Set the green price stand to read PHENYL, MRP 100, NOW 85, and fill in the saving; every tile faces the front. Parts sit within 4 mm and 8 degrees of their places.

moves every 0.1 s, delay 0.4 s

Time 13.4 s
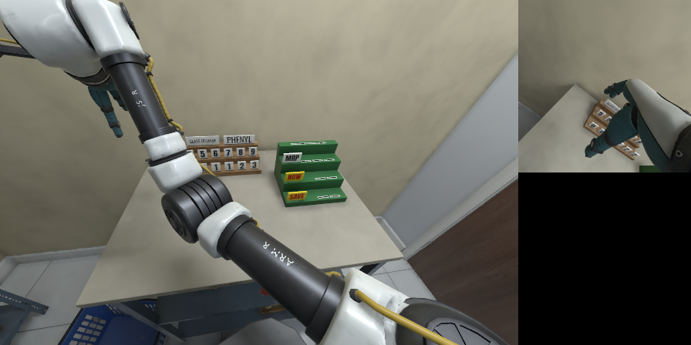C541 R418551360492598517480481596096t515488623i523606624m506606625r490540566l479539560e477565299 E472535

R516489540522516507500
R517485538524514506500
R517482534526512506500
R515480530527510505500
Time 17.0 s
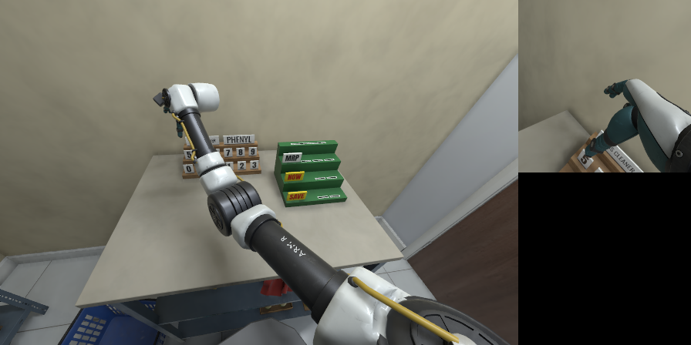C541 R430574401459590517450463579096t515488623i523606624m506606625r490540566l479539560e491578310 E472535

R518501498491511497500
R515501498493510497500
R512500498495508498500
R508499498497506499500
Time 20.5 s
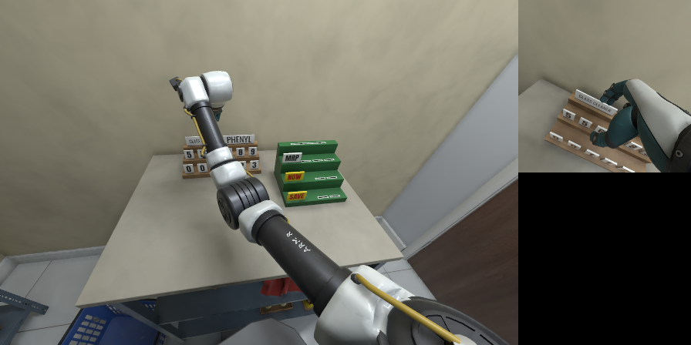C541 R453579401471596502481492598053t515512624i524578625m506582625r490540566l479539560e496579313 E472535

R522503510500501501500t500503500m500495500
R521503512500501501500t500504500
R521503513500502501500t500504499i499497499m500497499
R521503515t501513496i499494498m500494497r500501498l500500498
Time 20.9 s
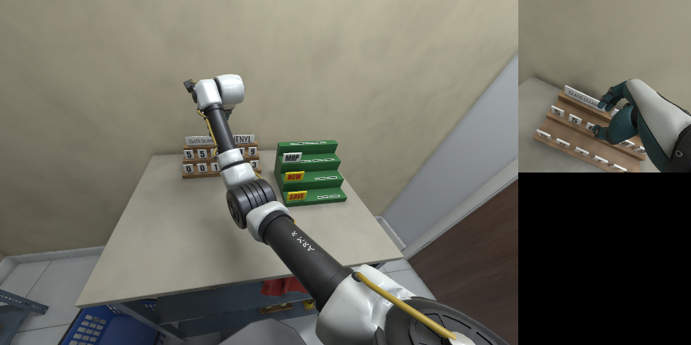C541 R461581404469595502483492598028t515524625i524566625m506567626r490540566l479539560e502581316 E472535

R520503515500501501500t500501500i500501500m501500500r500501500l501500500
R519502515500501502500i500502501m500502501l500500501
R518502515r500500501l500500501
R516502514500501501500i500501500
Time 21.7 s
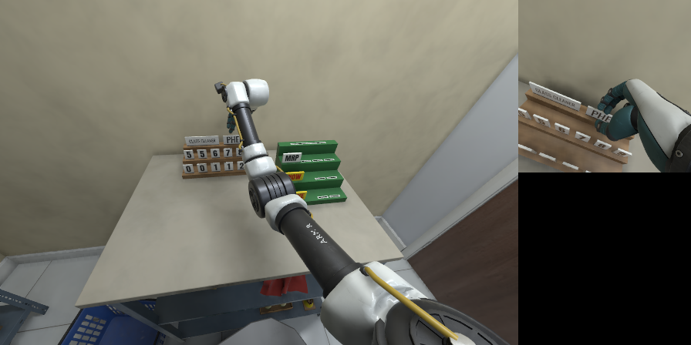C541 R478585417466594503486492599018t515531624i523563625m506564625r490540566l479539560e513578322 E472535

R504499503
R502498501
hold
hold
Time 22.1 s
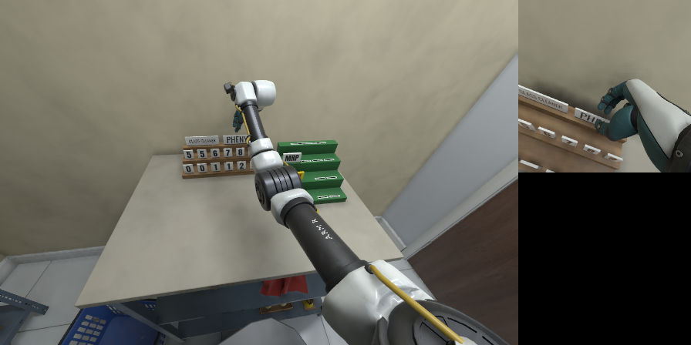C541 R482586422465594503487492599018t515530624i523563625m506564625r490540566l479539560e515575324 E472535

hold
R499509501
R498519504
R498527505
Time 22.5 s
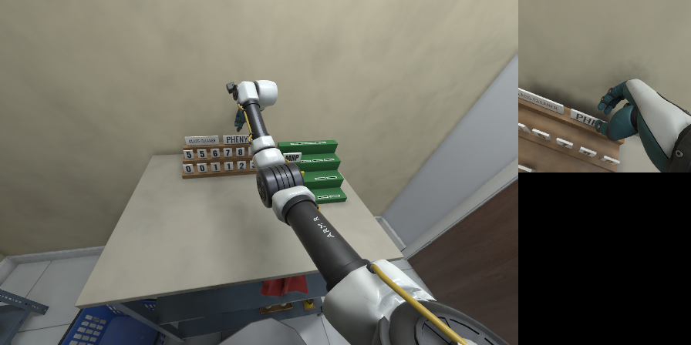C541 R483586423465594504487492599018t515530624i523563625m506564625r490540566l479539560e516574324 E472535

R499525503t500505500i500496500m500495500
R499520500500501500500
R500514499t500505500i500496500m500495500
R499506499500500500500t500505500i500496500m500495500
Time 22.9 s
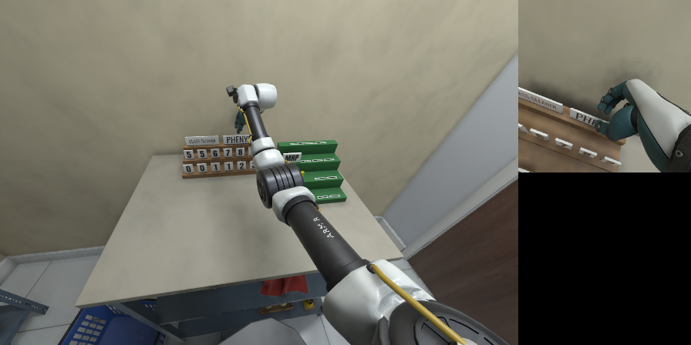C541 R483591424465594503487492599018t515530624i523563625m506564625r490540566l479539560e516575324 E472535

R500501499t500504500i500496500m500495500
Rt500504500i500496500m500495500
Rt500505500i500495500m500495500
Rt500500499i500495500m500500499
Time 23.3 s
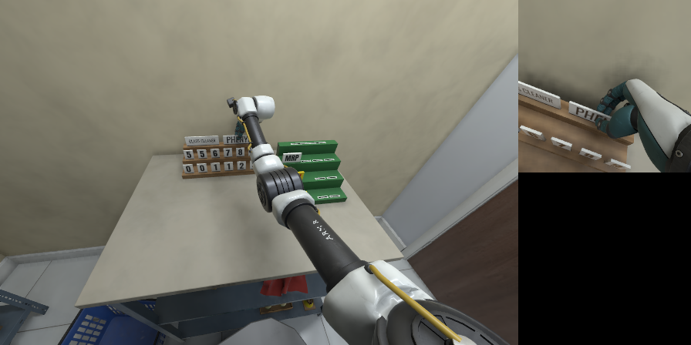C541 R482600425465594503488492599009t515535624i523559625m506558625r490540566l479539560e516578323 E472535

Rt500503499i500498500m500498499
Rt501510497i499498499m500496498r500500499l500500499
R499495498t501516495i499496498m500493497r500500497l500500497
R499488498t502518494i498493497m499491496l501500497
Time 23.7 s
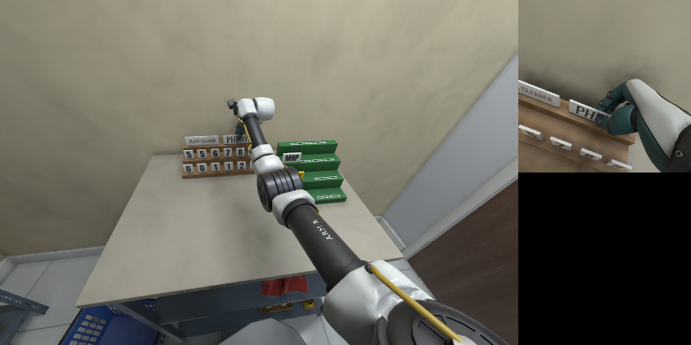C541 R482600426465594503488492599001t515538625i524555626m506554626r490540566l479539560e516577323 E472535

R503478497r500500497
R509470494r500500497l501501498
R520467490l501500498
R533468486r500500497l500500498
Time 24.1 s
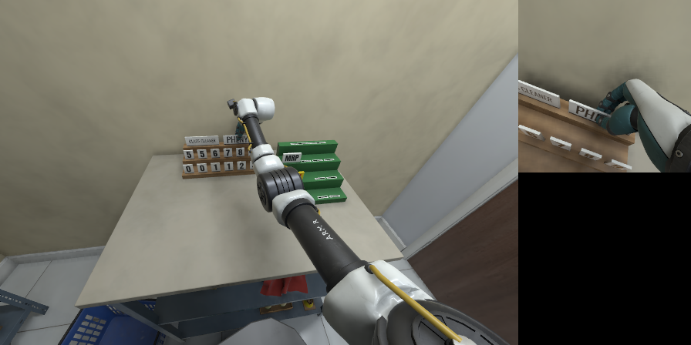C541 R482599426465594503488492599000t515540624i524554626m507554626r490540564l478539558e516576323 E472535

R546473482499500500500l500500498
R553477479t501516494r500501497l500500498
R557481477
R558484476499499500500r500501498l500501498
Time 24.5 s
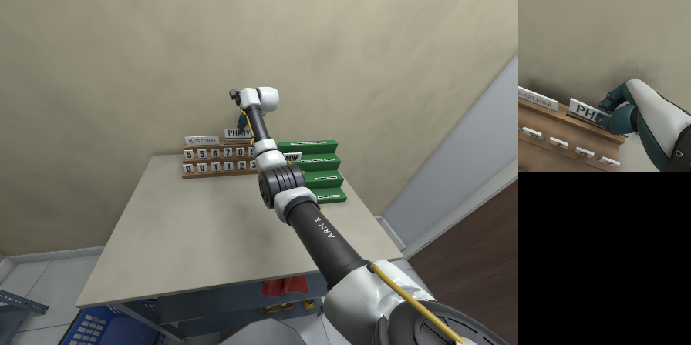C541 R488588423465594504488492599000t515540625i523554626m506553626r490540561l479540555e520577324 E472535

R559486476
R559488476498499500500
R559490476r499501499l500501499
R558491476
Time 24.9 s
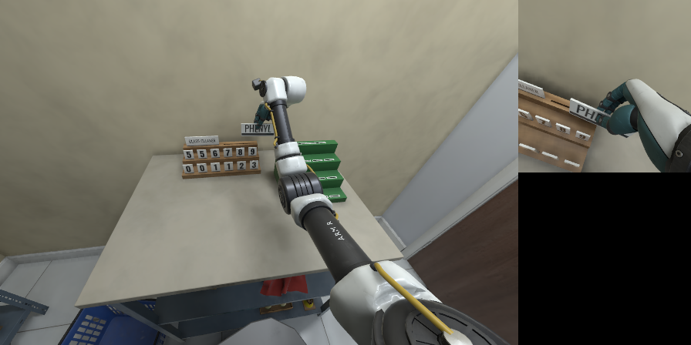C541 R509580416465594503488492599000t515540625i523554626m506553626r490541558l479540553e537584325 E472535

R553492478499500500500
R546493481
R535495485
R525496489
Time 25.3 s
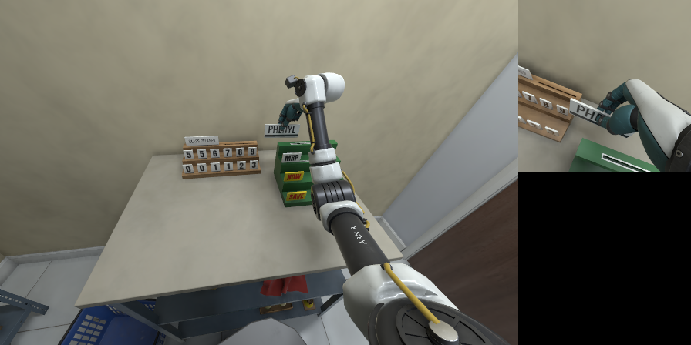C541 R532576406465594501487494599000t515540625i523554626m506553626r490542557l478541551e561586321 E472535

R514497493
R506497496
R501498498
hold
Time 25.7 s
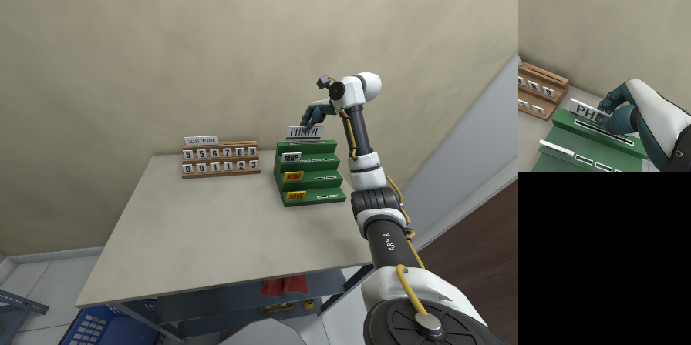C541 R549575400465594501487495599000t515540625i523554626m506553626r490542556l478541551e579583314 E472535

hold
R500499499501499499500
R500502499503498499500
R499504499505497500500
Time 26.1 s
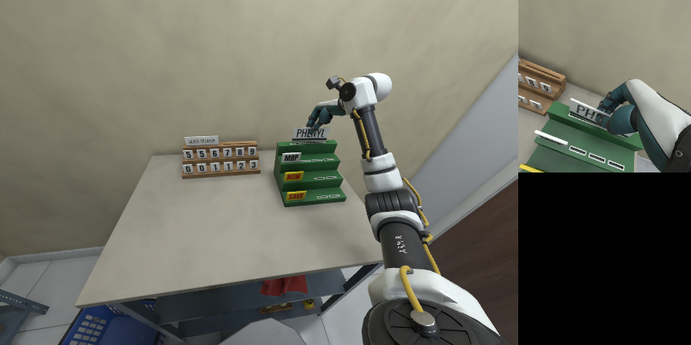C541 R552574399465594500487495599000t515540625i523554626m506553626r490542556l478541551e582582313 E472535

R499504498504498500500
R499503498
R499503499
R499504499
R500505498
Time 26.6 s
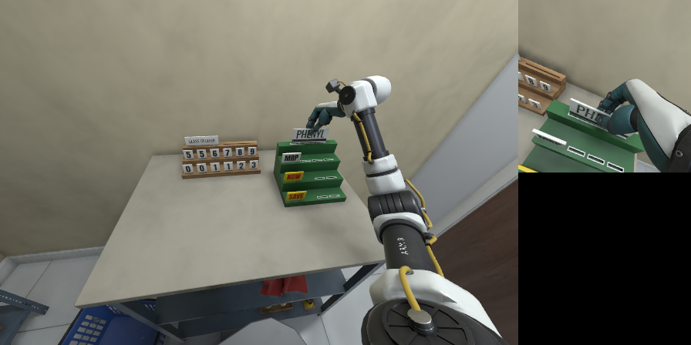C541 R552576399466594503484491598000t515540625i523554626m506553626r490542556l478541551e585583310 E472535

R500504498
R500503498
R499504498
R499503499
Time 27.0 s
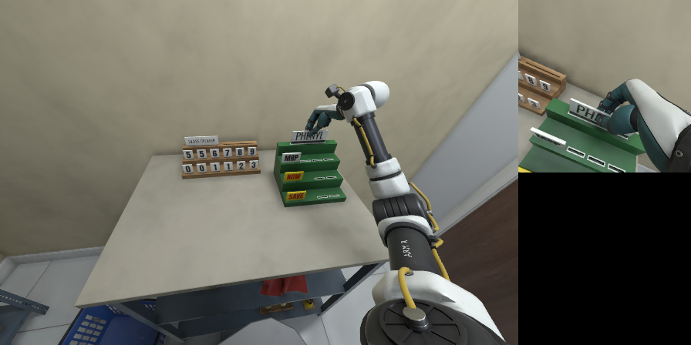C541 R552579399466594504484490598000t515540625i523554626m506553626r490542556l478541551e587583309 E472535

hold
hold
R499498499
Rt500516494i499492496m500492496r500501499
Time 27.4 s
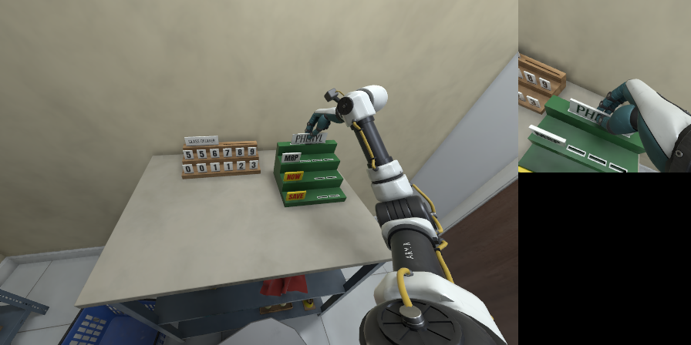C541 R552581399466594504484490598000t515540625i523554626m506553626r490542556l478541551e588584308 E472535

hold
hold
hold
Rt500511496i498494498m499495497
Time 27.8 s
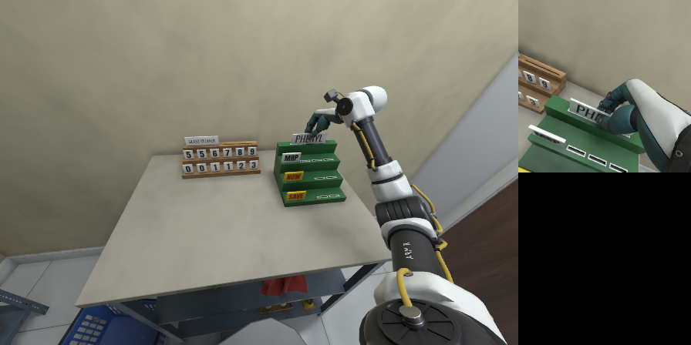C541 R552581399466594504484490598000t515540625i523554626m506553626r490542556l478541551e587584309 E472535

R500498498t500503499i499498499m500498499
Rt500499500i500501500m500501500
Rt500497500i501503500m500503500
Rt500495500i500505500m500506500r500500501
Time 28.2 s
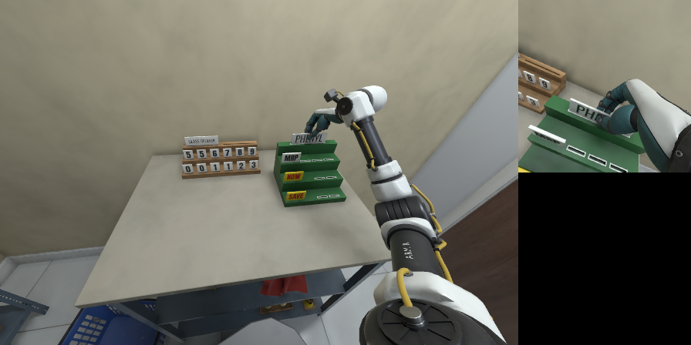C541 R552581399466594504484490598000t515540625i524554625m507554626r490543556l478542551e587584309 E472535

Rt500494500i500506500m500507500r500499502l500499501
Rt500496500i500503500m500504500r500498506l501498505
Rt500499500r500499504l500499504
R499495498t500497500i500502501m500502500l500499503
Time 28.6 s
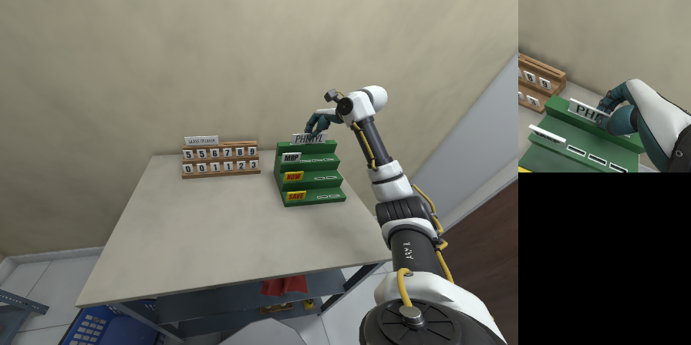C541 R552581399466594504484490598006t515536625i524557625m507557626r490543556l478542551e588584308 E472535

R499486497r500498503l500500502
R497477496t500498500i500502500r500498504
R490476496500500499500l501500502
R479482496500500497500r500500502
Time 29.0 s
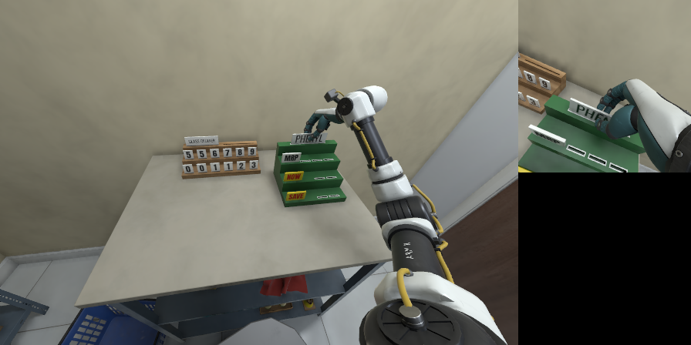C541 R552580399466594504484490598014t515532625i524561625m507561626r490541561l478540555e588584308 E472535

R461490497500500495500r500501501l500500502
R446495497499500493500r500501501l500500502
R435500496499500492500r500501501
R431504495499501491500
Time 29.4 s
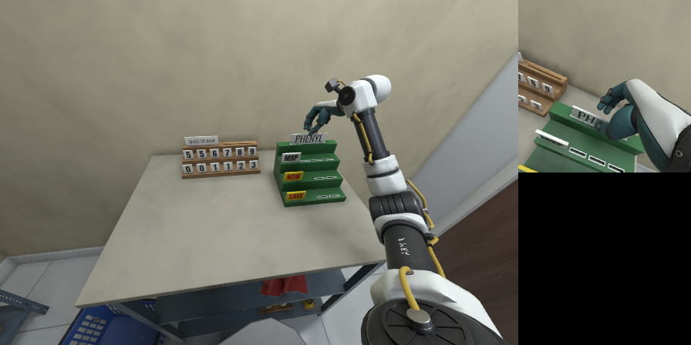C541 R548573398467594504484490598018t515530625i524563625m507563626r490539565l479539557e580583313 E472535

R430508494499501491500
R430511495499501491500
R431515495499501491500
R432519495499501491500
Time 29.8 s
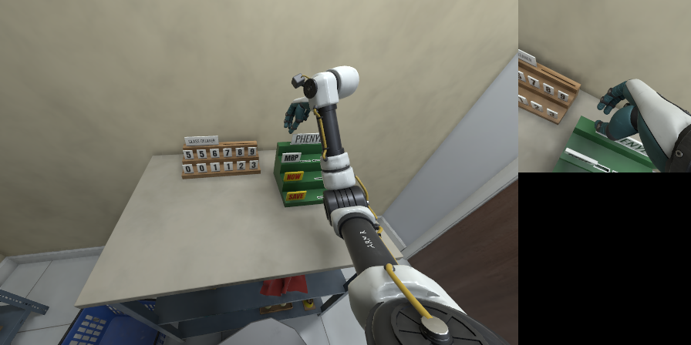C541 R525573397477597503484493598018t515530625i524563625m507563626r490540566l478539559e550590322 E472535

R435524496499500491500
R438529496499500492500
R446535496499500493500
R457537497500501495500
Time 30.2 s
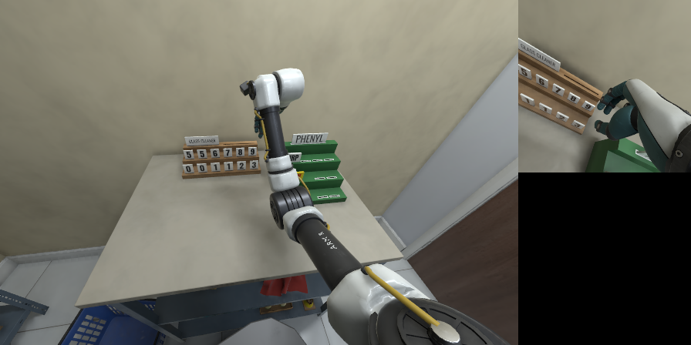C541 R498580396489599501484497599018t515530625i524563625m507563626r490540566l478539559e518591319 E472535

R474534498500501497500
R488526498
R497513498
R499504499
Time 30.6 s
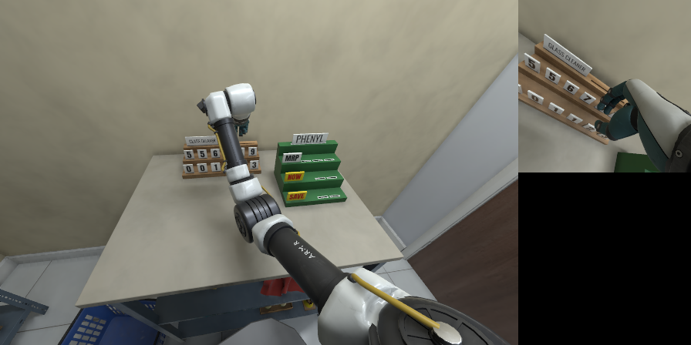C541 R477594395499600500484500599018t515530625i524563625m507563626r490540566l478539559e501592310 E472535

hold
hold
R500499498
R500508498500500499500
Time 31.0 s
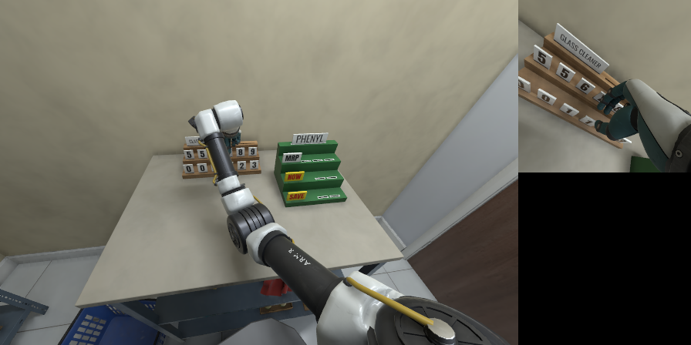C541 R474601395500600500485500599018t515530625i524563625m507563626r490540566l478539559e500595308 E472535

R500518497
R500526497
R500526498t500506500i500495500m500494500
R500521498
R500514499t500506500i499495500m500494500
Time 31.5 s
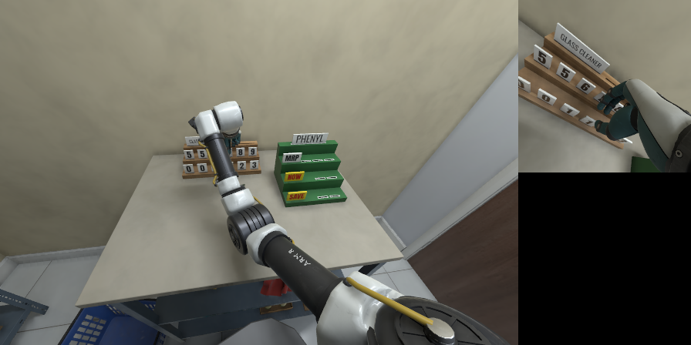C541 R474603395500600499485501599018t515530625i524563625m507563626r490540566l478539559e500597307 E472535

R499507499t500506500i499495500m500494500
R499501500t500505500i500495500m500494500
Rt500506500i500494500m500495500
Rt500504499i500498500m499497499
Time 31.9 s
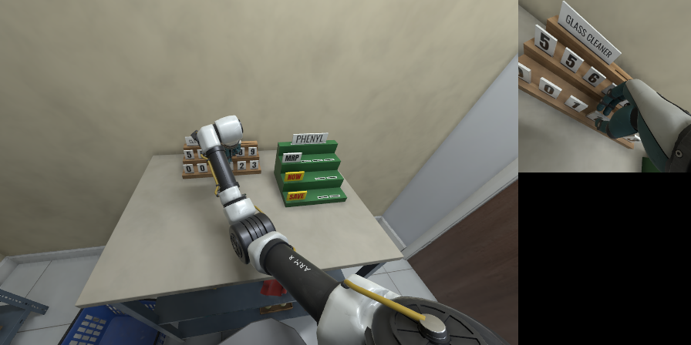C541 R474614395500600499485501599008t515535625i524559625m507558626r490540566l478539559e501602304 E472535

Rt501510496i499497498m499495497r500500499l501500499
Rt502516493i498495497m499493495r500500497l501500497
Rt502519493i498493497m499491495
R500493499r500500497l501500497
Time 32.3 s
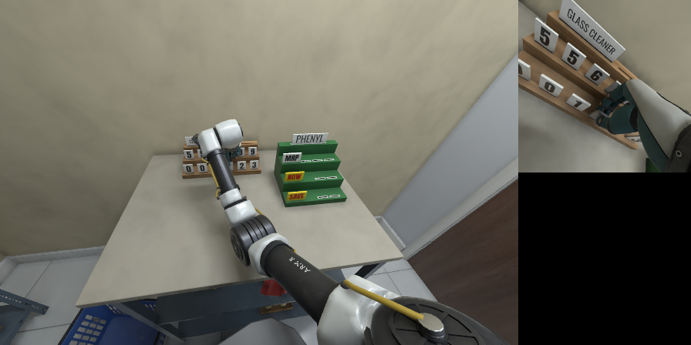C541 R474615395500600499485501599001t515538626i524554626m507554627r490540566l478539559e501602304 E472535

R500486499t502517494r500500497l500500498
R501474498501500500500l500500498
R503463498r500500497l500500498
R510452497
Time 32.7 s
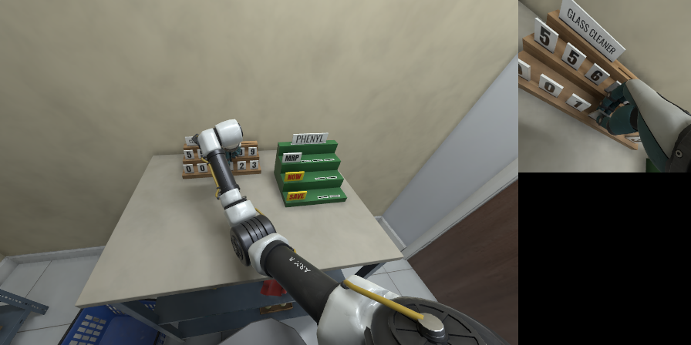C541 R474615395500600499485501599000t515540624i523554625m506554626r490540563l479540557e501602304 E472535

R521446496i499492497r500501497l500501498
R534445494501499500500
R545450493
R553458492501499500500t501516494r500501498l500501499
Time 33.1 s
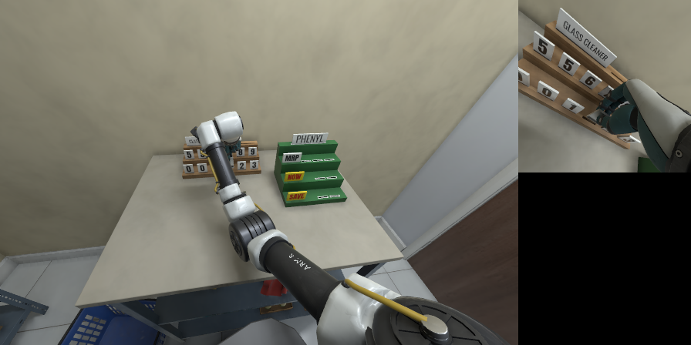C541 R475604395500600500485500599000t515540625i523555626m506554626r490540560l479540554e501596308 E472535

R558465491502500500500
R561473490502500500500
R562479490r499501499l500501499
R564485491501499500500
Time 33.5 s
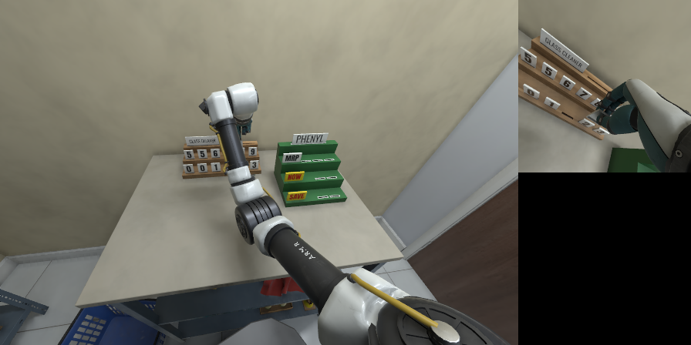C541 R489584393500600501484499599000t515540625i524554626m506554626r490541558l478541552e509591315 E472535

R566489492502499500500
R565493490502499500500
R562496489502500500500
R553500490
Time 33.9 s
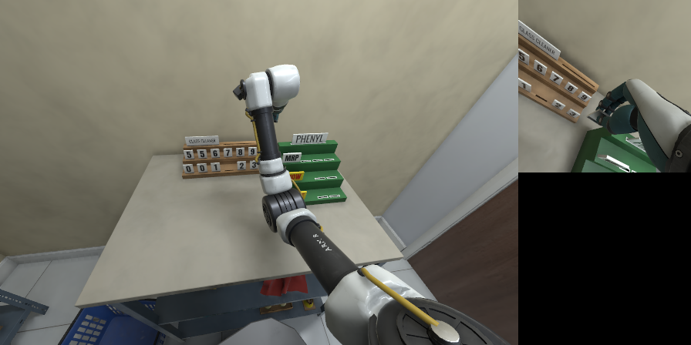C541 R514574390500600504484496599000t515540625i524554625m506554626r490542556l478542551e530592321 E472535

R541505492501500500500
R526512495
R512521497
R502525498
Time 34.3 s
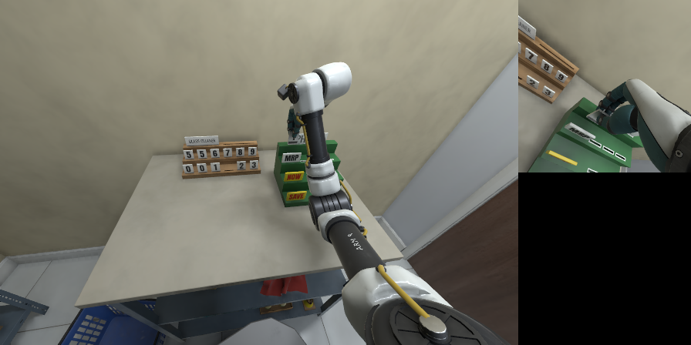C541 R540573386500600507483493598000t515540625i524554625m506554626r490542556l478542551e564592318 E472535

R499523499
R499515499
R500506499
hold
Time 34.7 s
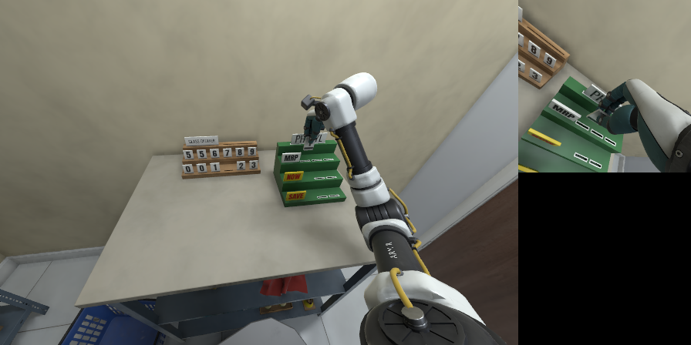C541 R549580385500600507483493598000t515540625i524554625m506554626r490542556l478542551e583591309 E472535

Ri498491497r500501500
hold
hold
hold
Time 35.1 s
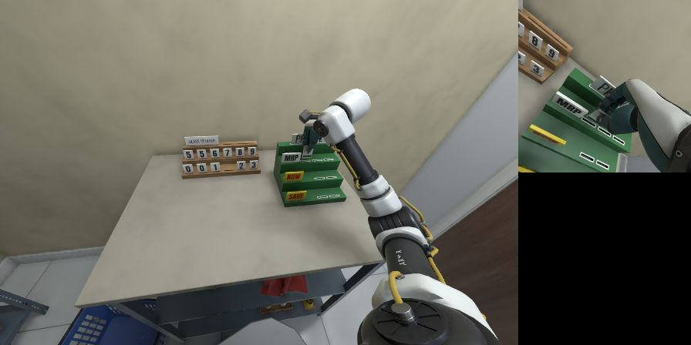C541 R549585385500600507483493598000t515540625i524554625m506554626r490542556l478542551e586591306 E472535

R499498499
R499498500
hold
hold
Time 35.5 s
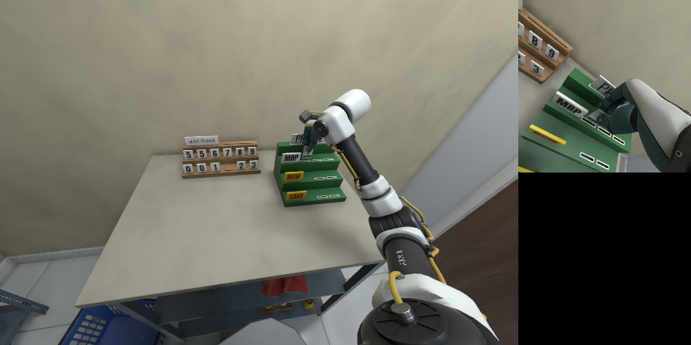C541 R549585385500600507483493598000t515540625i524554626m506554626r490543556l478542551e586591306 E472535

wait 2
R499500498499500501500
R499502498498500501500
R500504499497500501500
R499504499497500501500
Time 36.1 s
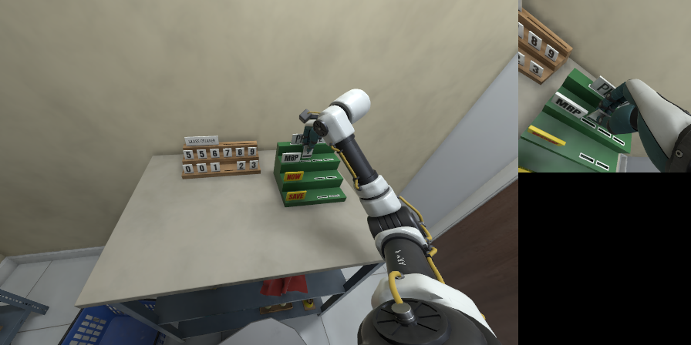C541 R549585385500600507483493598000t515540625i524554626m506554626r490543556l478542551e586591306 E472535

R499504499i497491496
R499504499
R500504498
R499504498
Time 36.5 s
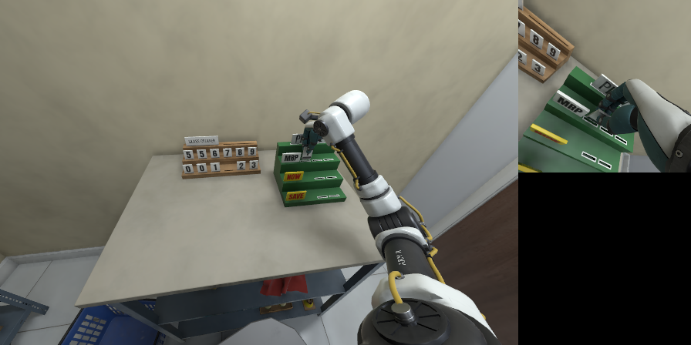C541 R549587385498600504483496598000t515540625i524554626m506554626r490543556l478542551e585591306 E472535

R499504498
R499504499
R500504499
R500503499
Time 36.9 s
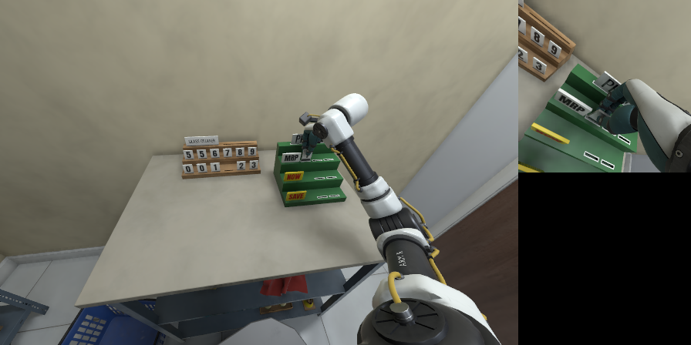C541 R549590385498600503483497598000t514540625i523554625m506554626r490543556l478542551e587592305 E472535

hold
hold
Rt501509497i499495498m500495498
Rt500501500i500499500m500499500
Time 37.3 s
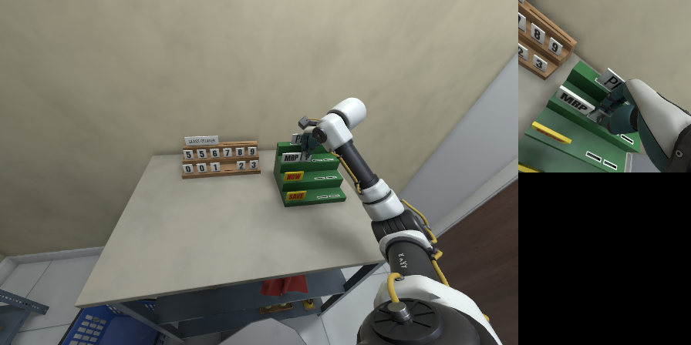C541 R549592385498600503483496598000t514540625i523554625m506554626r490543556l478542551e588592304 E472535

Rt500498500i500502500m500502500
Rt500496500i500504500m500504500
R499499499t500494499i500507499m500507499r500499502l500499501
Ri500505500r500498504l500499502
Rt500497500i501502500m500503500r500497505l501498505
Rt501500500r500499506l501499503
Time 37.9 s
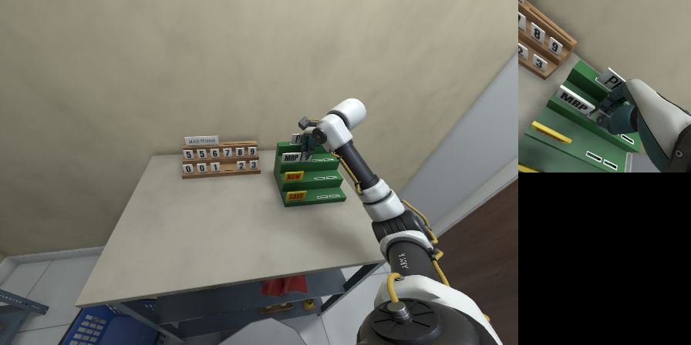C541 R549592385498600503483496598003t514538625i523556626m506555626r490543556l478542551e588592304 E472535

R499492498t501497500i501502500m501503500l501499505
R500481497i500503500r500500504
R499470496t500498500r500500502l501499503
R498462498r500500502l500500502
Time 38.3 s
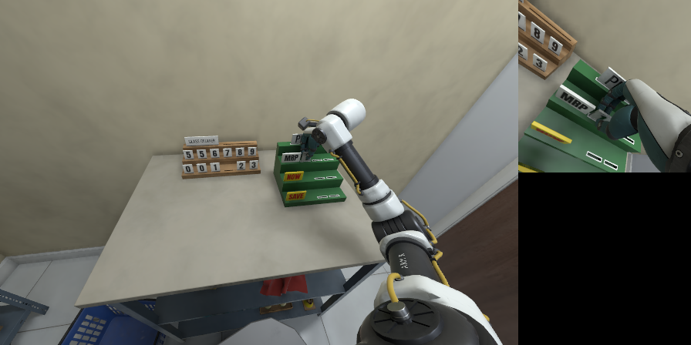C541 R549592385498600503483497598013t514533624i523561625m506561626r490540560l478540554e588592304 E472535

R494461505500500501500l500500501
R486466515500500502500l500500501
R475474526499500503500
R464481535499500504500
